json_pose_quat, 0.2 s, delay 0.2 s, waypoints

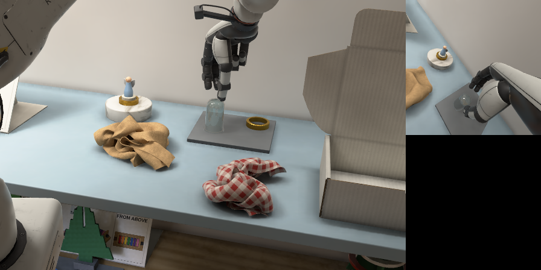R 714 -392 123, 0 1 -100, 99 17 0, 54, tips 21 28 177, 34 104 178, 9 104 178, -14 57 94, -30 55 84. Camera -462 -235 531, 91 -10 -41, -8 -99 6
{"arm": {"position": [0.714, -0.392, 0.123], "rotation": [0.004, -0.645, -0.765, -0.003], "gripper": 0.054, "thumb": [0.021, 0.028, 0.177], "index": [0.034, 0.104, 0.178], "middle": [0.009, 0.104, 0.178], "ring": [-0.014, 0.057, 0.094], "little": [-0.030, 0.055, 0.084]}}

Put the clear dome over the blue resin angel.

{"arm": {"position": [0.713, -0.391, 0.087], "rotation": [0.004, -0.644, -0.765, -0.001], "gripper": 0.049, "thumb": [0.021, 0.032, 0.177], "index": [0.034, 0.100, 0.178], "middle": [0.008, 0.100, 0.178], "ring": [-0.014, 0.058, 0.093], "little": [-0.030, 0.056, 0.084]}}
